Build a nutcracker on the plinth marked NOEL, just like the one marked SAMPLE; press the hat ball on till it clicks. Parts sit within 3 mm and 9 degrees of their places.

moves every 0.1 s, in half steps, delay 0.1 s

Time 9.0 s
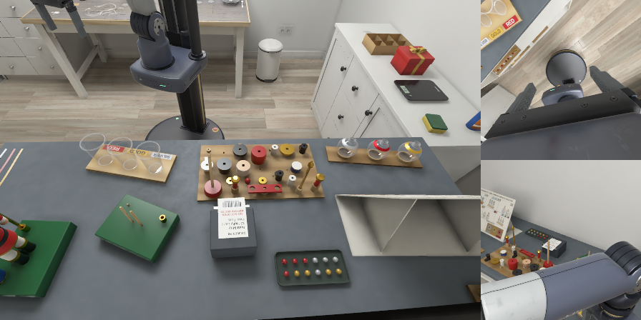C552 R367591444501600500406501534110e405522519

hold
B502503501
B506510502
R501500498 B511520504
B517531506
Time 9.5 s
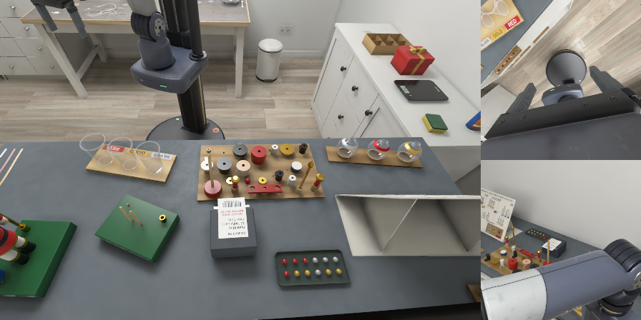C552 R370591442501600500406501533110e406522517

B522539508
B526546509
B528551510
B530555511
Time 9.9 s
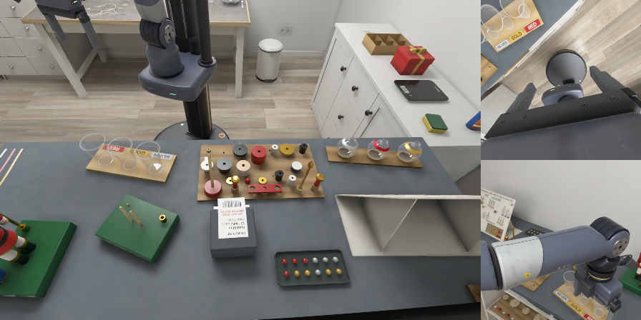C552 R386591425501600500405501531110e419522503

B531557511
B531556511
B530555511
B528550510
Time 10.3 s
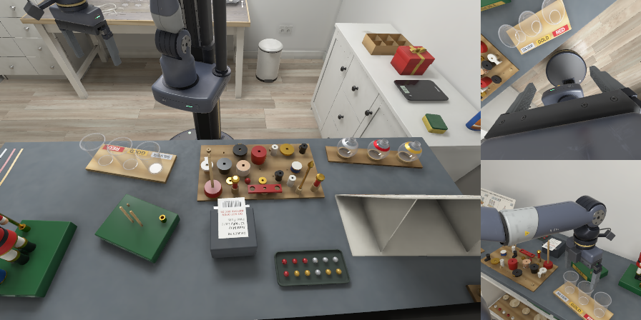C552 R411591400501600500404501527110e443522478

B524543509
B520536507
B515528506
B510518504
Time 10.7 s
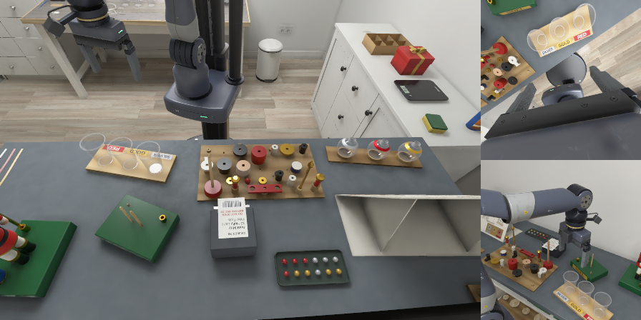C552 R426591387501600500403501525110e455522467

B504508502
hold
hold
hold
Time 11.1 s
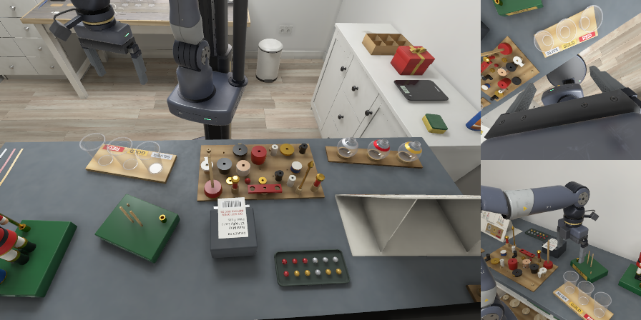C552 R428591385501600500403501525110e459522463

hold
R511504499500502500460
R525510498500502500460
R549520494500504500460
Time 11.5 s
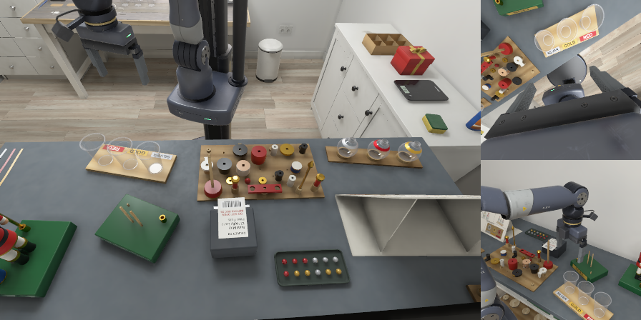C552 R430592385501600500403501526106e459522463

R572530490500506500460
R587536490500506500460
R594540488498508499464
R597540488498508499500
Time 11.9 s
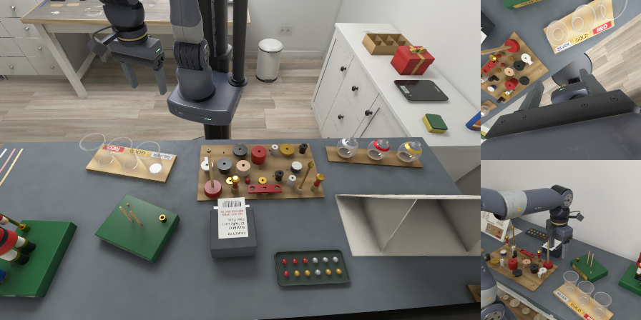C552 R449600382500600500405500530066e459522464

R598542489498508499500
R598542489498508499500
R597540488500508497500
R595540486500508497500
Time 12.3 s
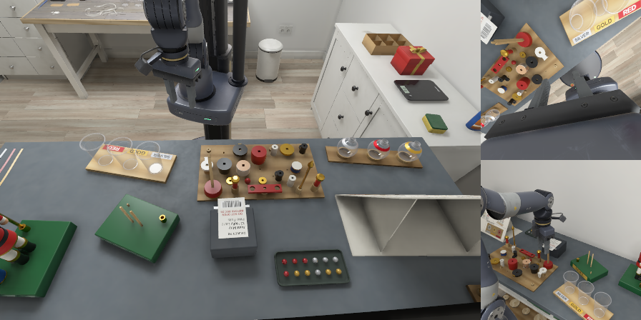C552 R468608380500600500407500536048e459522461

R597540485498508499500
R597542488498508499500
R597542488500508497500
R597540488500508497500
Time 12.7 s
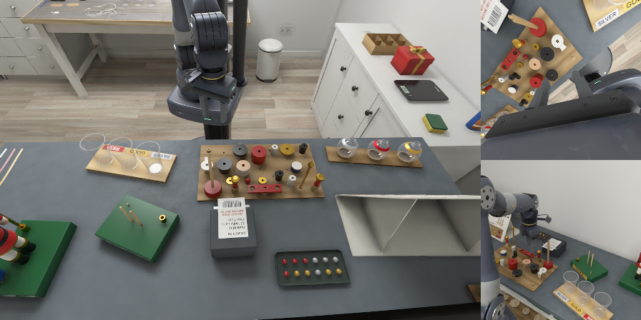C552 R490617377500600500409500541048e463523451

R595540486498508499500
R598542486498508499500
R598544486500508497500
R597544488500508497500
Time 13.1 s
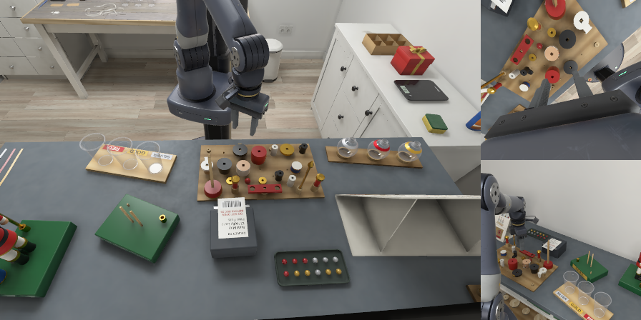C552 R511626374500600500412500547048e472526440

R597542488500508500500
R595542486498508499500
R593544486500508497500
R591544488500506497500
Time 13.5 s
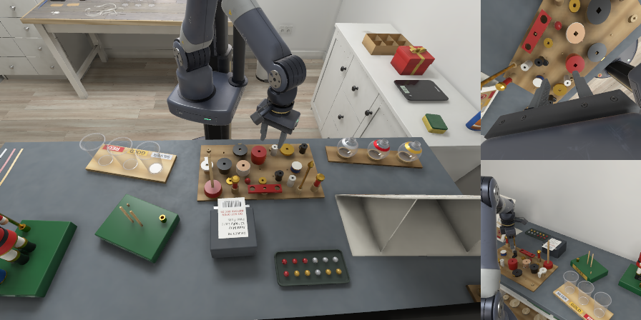C552 R533636371499600500415499552048e485533429

R591544488498506499500
R579540490498506499500
R563538490500506500500
R539536494
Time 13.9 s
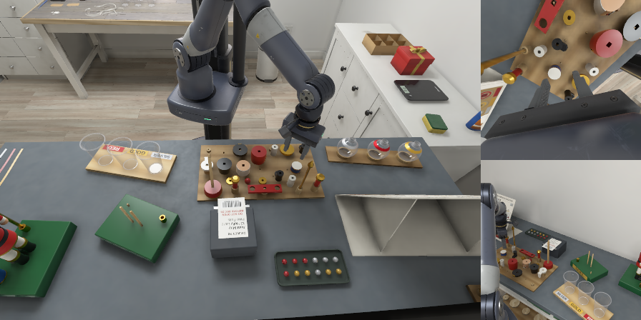C552 R551645369499600500417499556048e499543422

R517534499500502497500
R504528501
R500520500
R497510500
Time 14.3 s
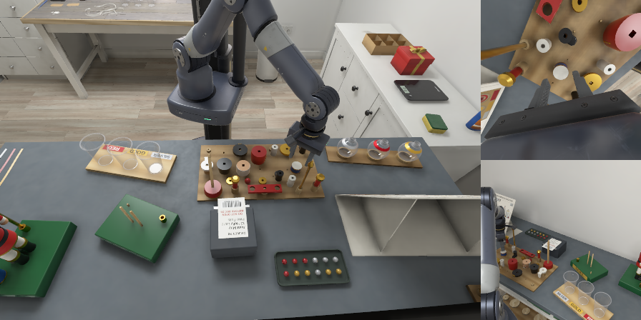C552 R555653368500600500418500557048e504549418

R497504500
hold
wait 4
R497498503
hold
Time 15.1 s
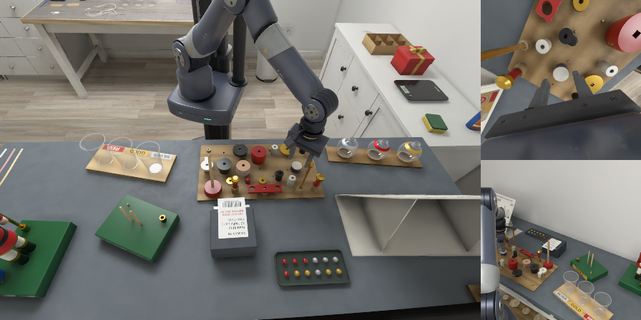C552 R555654368500600500418500557048e504549418

hold
hold
R499508502
R497520500502500501500
R497532500
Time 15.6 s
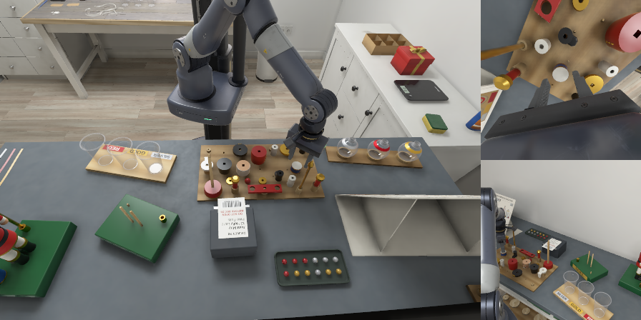C552 R555655368500600500418500557048e504549418

R499536502
R499528502
R499518502
R497508500
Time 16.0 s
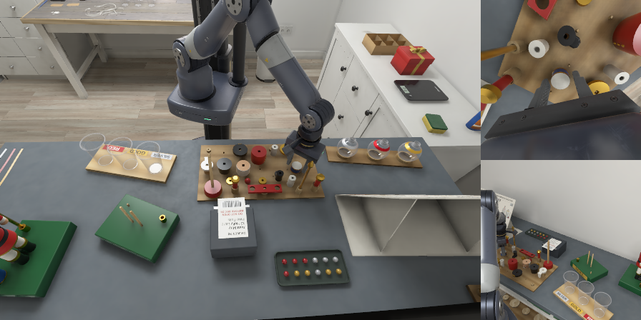C552 R555662368499600501418499557048e507552416

hold
hold
hold
R499498502500500500460
R499498502500500500460
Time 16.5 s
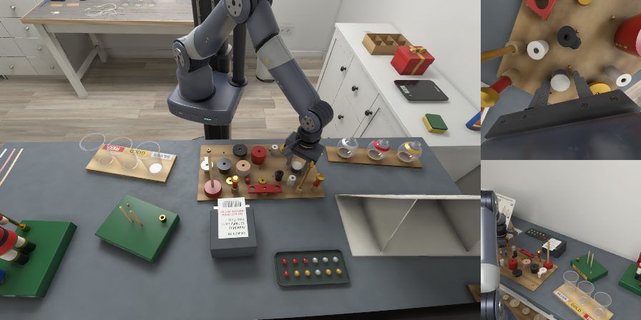C552 R555663368499600501418499557044e507553415

R499498502498500499460
R499498502498500499465
R499498502500500500500
hold
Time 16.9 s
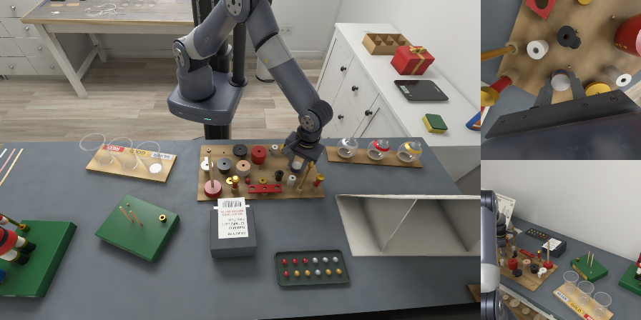C552 R555663368500600500418500557034e507552416

R499492502
R499480502
R492462504
R476442506
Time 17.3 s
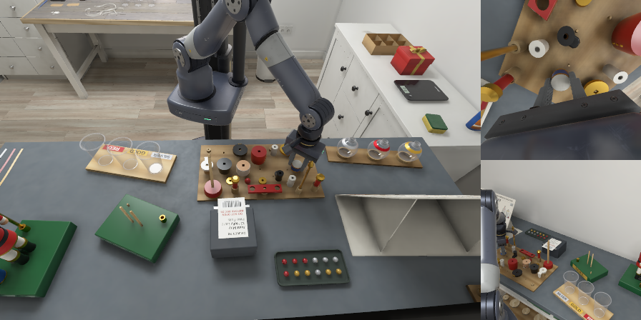C552 R555660368500600501418499557034e506552416

R453436513500498500500
R425446521500496500500
R406458525502496501500
R399468527502494501500
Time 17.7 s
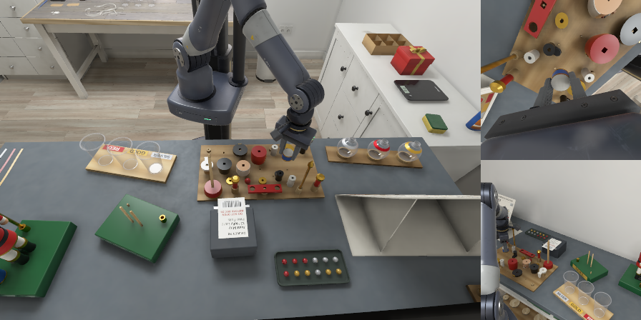C552 R543648372500600500417500556034e497542422

R397474526
R398478521502496501500
R396480514500494500500
R394484508499494502500
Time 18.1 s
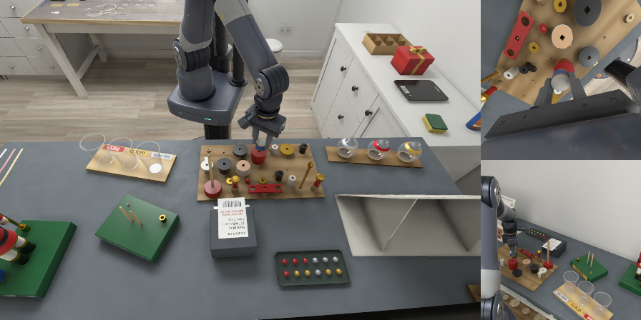C552 R520642376500600501415500553034e483532430

R393486499500494503500
R393488491502496501500
R395492485502496501500
R395496479499494502500
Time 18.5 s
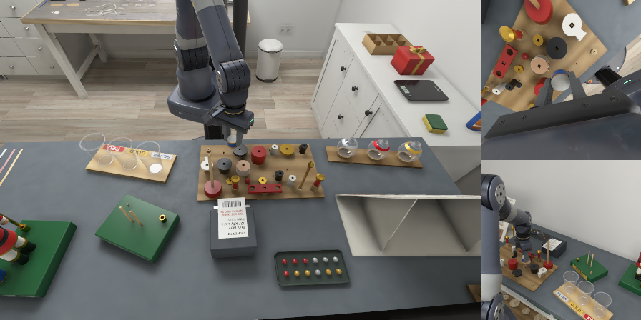C552 R494640375500600501413500549034e470527435

R398498472499494502500
R399500465500494500500
R401504456502494501500
R405506448500494503500
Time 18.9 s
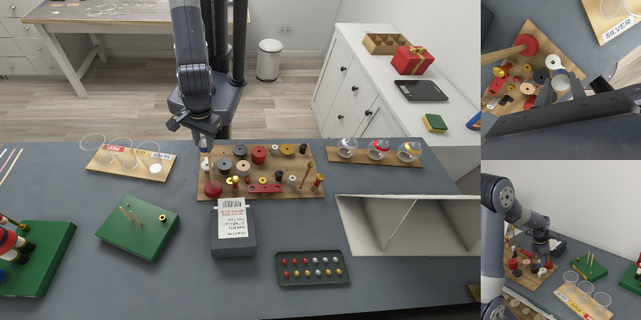C552 R475640369501600501411500545034e465527434

R409508444
R413510439499496502500
R415510433499494502500
R416512429500494500500
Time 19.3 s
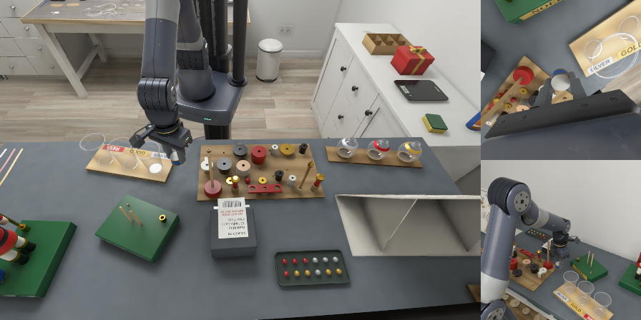C552 R456642356500600501409500542034e459531425

R420512430500496500500
R425514431499496502500
R432512435499496502500
R441510443499496502500
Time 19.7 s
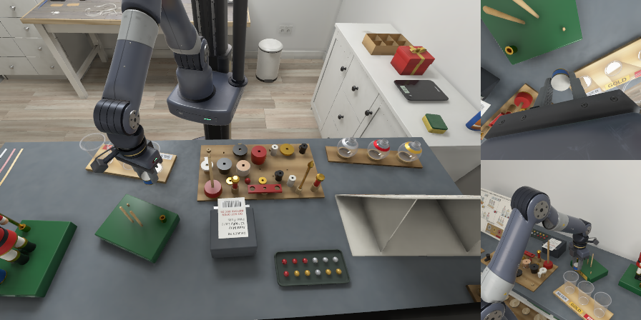C552 R439645341500600501408500538034e451539412

R453508453499496502500
R466508463
R475504474
R483502483
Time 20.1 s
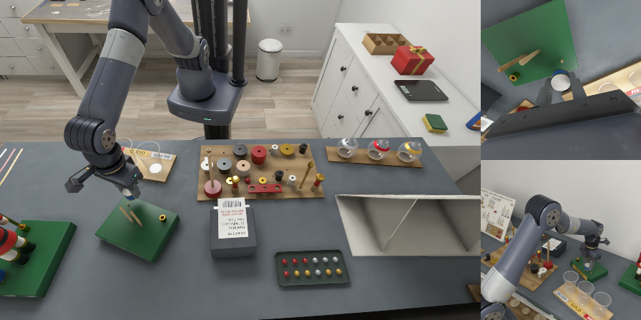C552 R429647330500600501407499537034e446547403

R489500491500498500500
R495500496
R497500500
hold
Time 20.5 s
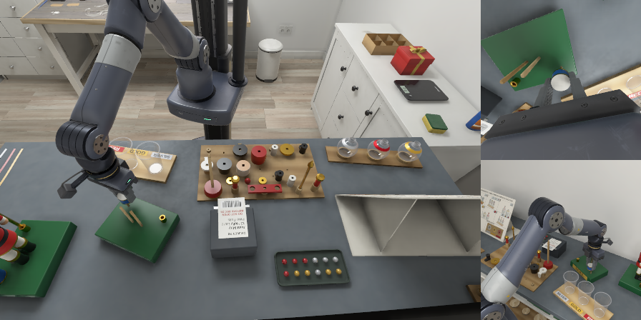C552 R427647328500600501407499536034e444549401

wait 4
R502498501
hold
R500498503
hold
R500498503
R499500502
R494506498
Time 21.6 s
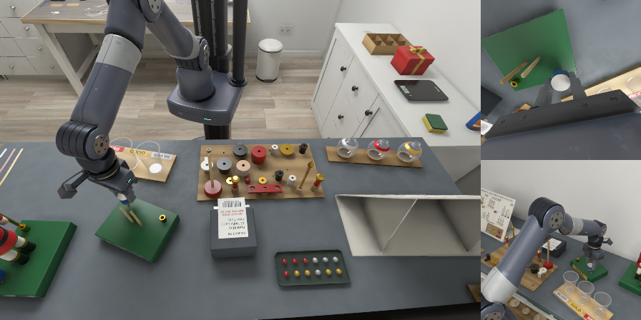C552 R428647328500600501407499536034e444549401

R491514495
R491518495
R494520498
R497522500
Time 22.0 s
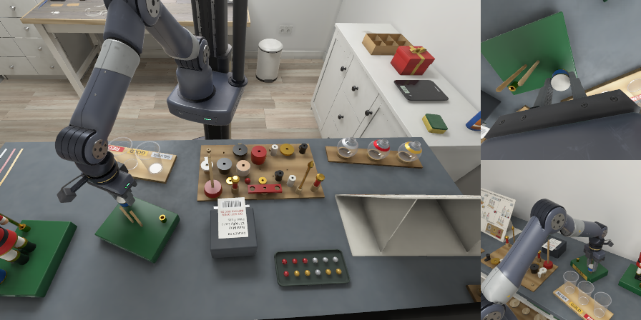C552 R426650327500600501407499536034e443551399

R499520502
R500516503
R499514502
R499508502
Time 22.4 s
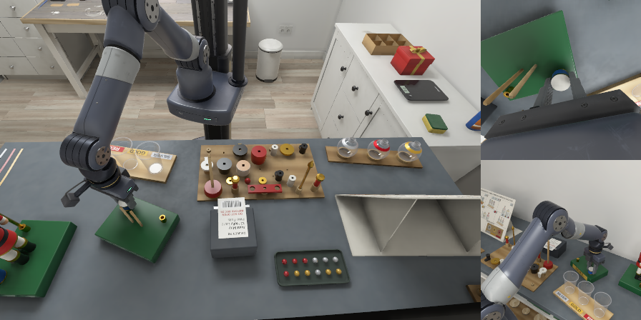C552 R426655327500600501407499536034e443553397

hold
hold
R499502502499500502510
R499502502499500502508
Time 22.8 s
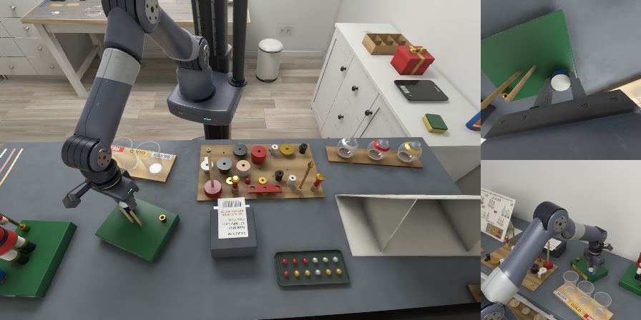C552 R426656327500600501407499536034e443553397

R500500503500500500500
hold
R500490503
R499480502
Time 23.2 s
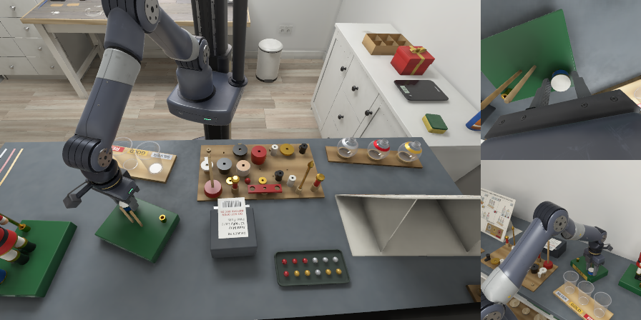C552 R426656327500600501407499536044e443553397

R505460507500502500500
R511440517500504500500
R527432533500508500500
R546438554500512500500
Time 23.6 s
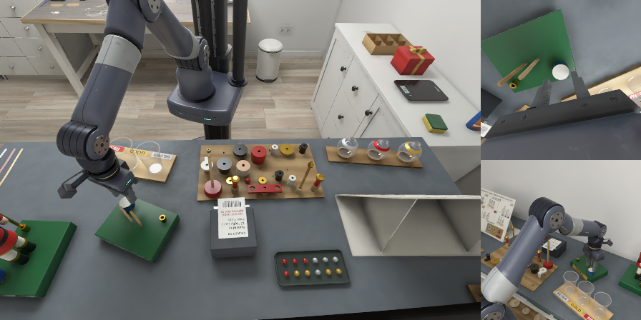C552 R429644330499600501408499539042e445546403

R557446569500516500500
R560456574500518500500
R566462574500520500500
R569464574500520500500
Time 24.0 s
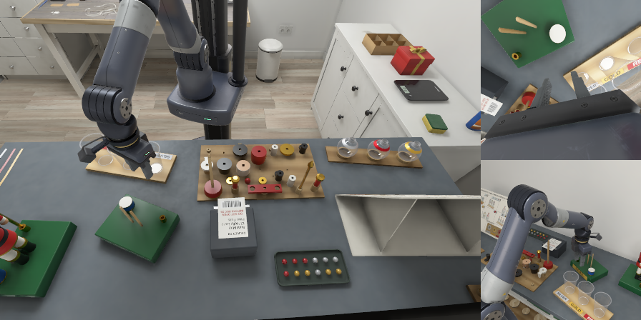C552 R440635344499600501413499549042e451537415

R574468570500522497500
R581474566500522497500
R584478558501524498500
R590482552500524500500
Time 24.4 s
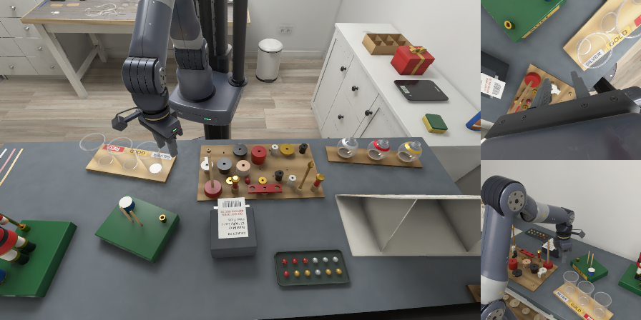C552 R457629358500600500422500563042e458529430

R593488545500524500500
R598494538501526498500
R599498529501526498500
R603502524500526497500
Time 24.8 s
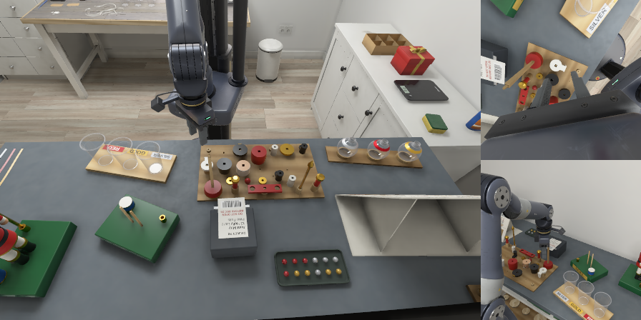C552 R478627367499600501436499577042e463526439

R599508516500524497500
R603512508498524499500
R602518497500524500500
R600522490501524498500
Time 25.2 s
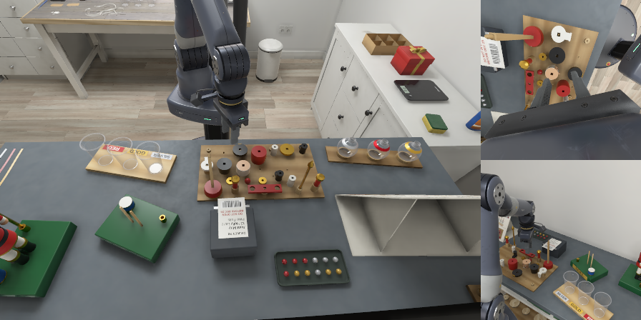C552 R501629370499600500451499587042e470527438

R598526480500522497500
R596532473500522497500
R591536467498520499500
R588538464498520499500
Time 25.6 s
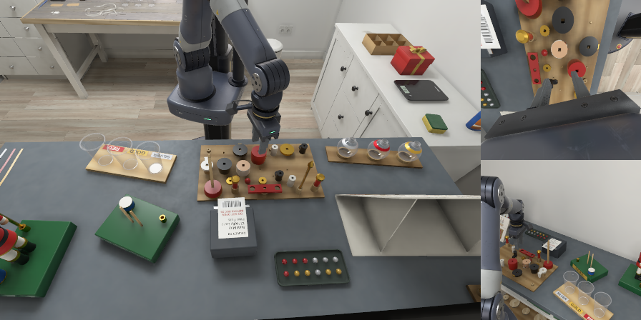C552 R522635366499600501467499594042e481533428

R578540469498518499500
R562542476500514497500
R540542484500508497500
R516540493498504499500
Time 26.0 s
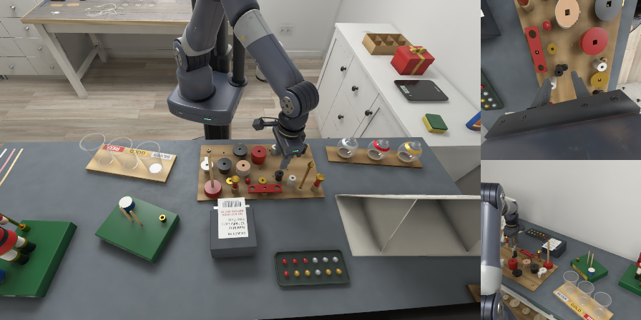C552 R538644360499600501479499598042e493542418

R504532498
R500522500
R499514502
R497508503
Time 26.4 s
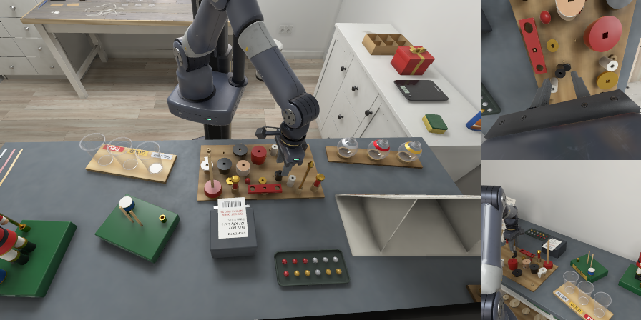C552 R540651359499600501480499598042e496546415

hold
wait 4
R498498499
hold
hold
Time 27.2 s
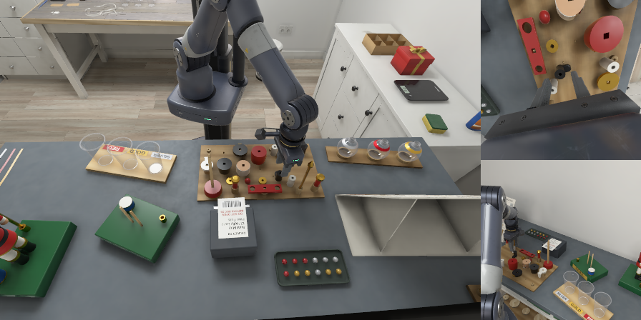C552 R540652359499600500480499598042e496546415

hold
R497510500500502500494
R497522500500506500500
R497534500
R499538502
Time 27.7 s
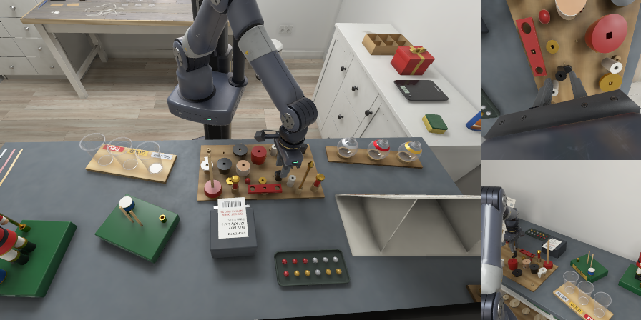C552 R539654358499600501482499598036e497547414

R500530500
R499518502
R499506502
hold
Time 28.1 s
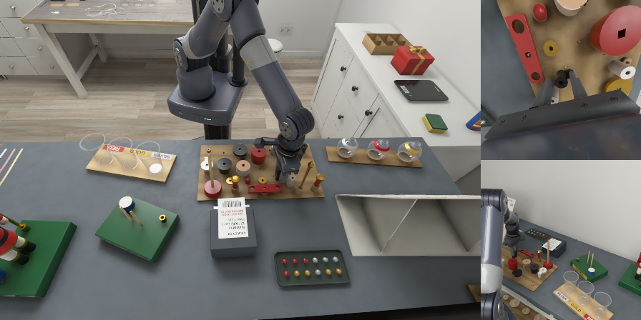C552 R540661358499600501482499598036e499550411

hold
R499500502500500500464
hold
hold
